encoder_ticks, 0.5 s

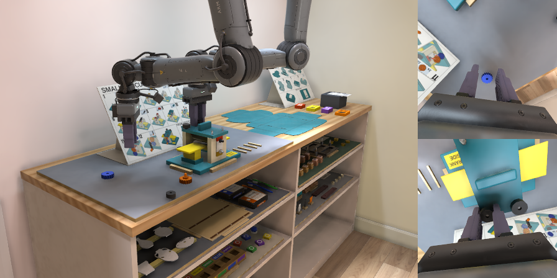R joints 0 6 -64 98 45 -94 25, 254 26 977, 0 0 -100, 10 100 0, 24. L joints -22 -1 1 110 32 -88 6, 291 291 962, 0 0 -100, -64 77 0, 35. Torso joints 775. Base. Camera -578 988 1307, 60 -74 -30, -78 -63 0
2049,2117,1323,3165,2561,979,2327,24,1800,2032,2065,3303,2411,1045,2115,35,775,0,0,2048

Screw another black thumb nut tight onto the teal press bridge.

2094,2092,1259,3119,2832,961,2842,0,1800,2032,2064,3304,2411,1044,2115,35,774,0,0,2048
